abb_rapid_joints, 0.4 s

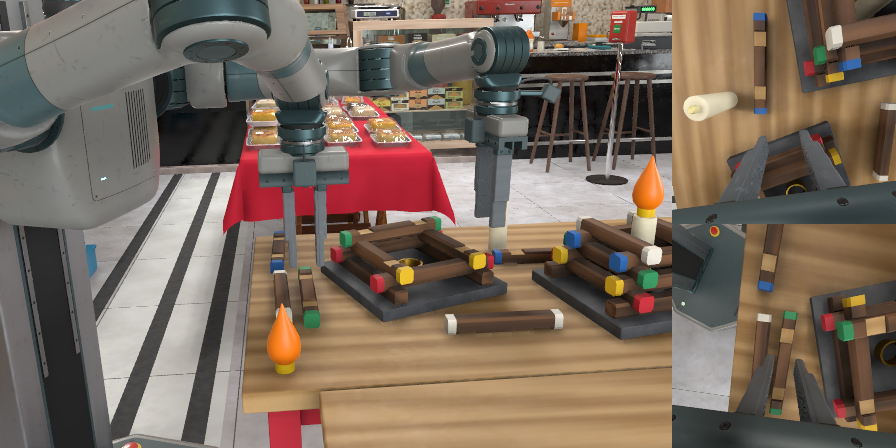R joints 109 19 -109 124 -81 70 -11, 446 -31 866, 0 0 -100, 93 36 0, 29. L joints 90 23 -81 76 88 -99 80, 708 131 902, -1 0 -100, 46 -89 0, 46. Torso joints 595. Base. Camera 746 -917 1213, -26 92 -30, 96 27 -2
T_ROB_R: MoveAbsJ [109.1,19.1,-108.6,123.8,-81.3,70.2,-11.1], vmax, fine, tool0;
T_ROB_R: g_MoveTo 29.3;
T_ROB_L: MoveAbsJ [90.1,22.9,-81.2,75.7,88.2,-98.6,80.1], vmax, fine, tool0;
T_ROB_L: g_MoveTo 46.1;
Set_torso [594.5];
Set_base [0.0,0.0,0.0];

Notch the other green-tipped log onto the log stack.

T_ROB_R: MoveAbsJ [109.4,19.0,-108.8,123.7,-80.9,70.0,-11.2], vmax, fine, tool0;
T_ROB_L: MoveAbsJ [89.9,20.1,-83.8,54.5,85.9,-94.5,53.0], vmax, fine, tool0;
Set_base [0.0,-0.2,0.0];
